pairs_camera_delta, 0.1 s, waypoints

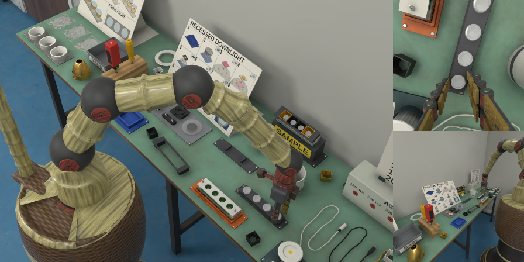R 273 275 1694, 1 67 74, 51 -64 57, 35. Base. Camera 2287, -1 -67 -74

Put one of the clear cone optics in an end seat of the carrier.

position x=+0 y=+0 z=-1 rotation rx=+0.1 ry=+0.1 rz=+0.6 grip=-12 | base forward=+0 left=+0 turn_left=+0.0
